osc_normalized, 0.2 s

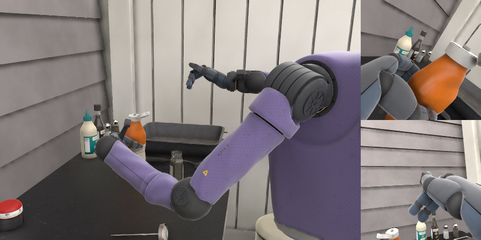R 524 211 313, 25 86 -44, 81 6 58, 0, tips 44 84 67, 26 41 107, 7 41 107. L 611 381 127, 27 -89 -36, -96 -29 -1, 42, tips 14 -7 105, 26 -65 107, 7 -65 107. Camera -365 842 488, 80 -54 -26, -55 -83 1

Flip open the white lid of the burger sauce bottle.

[0.000, -0.002, 0.003, 0.000, 0.000, 0.000, 1.00, 0.000, 0.000, 0.000, 0.000, 0.000, 0.000, 0.000, 0.000, 0.000, 0.013, 0.068, -0.018, 0.011, -0.007, 0.205, 0.33, 0.000, 0.000, 0.000, 0.000, 0.000, 0.000, 0.000, 0.000, 0.000]
